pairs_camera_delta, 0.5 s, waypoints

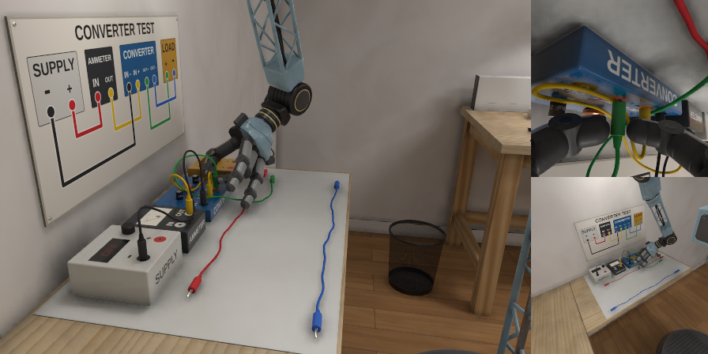R -115 6 1002, -63 73 -25, 63 28 -73, 14, tips 0 -21 159, 30 99 174, 0 16 161, -30 98 174. Camera 408, 0 -94 -35

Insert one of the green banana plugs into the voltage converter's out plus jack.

position x=-2 y=+1 z=-2 grip=-7 thumb thumb_x=+0 thumb_y=+5 thumb_z=-1 index index_x=+0 index_y=+26 index_z=-18 middle middle_x=+0 middle_y=-3 middle_z=-1 ring ring_x=+0 ring_y=+26 ring_z=-17
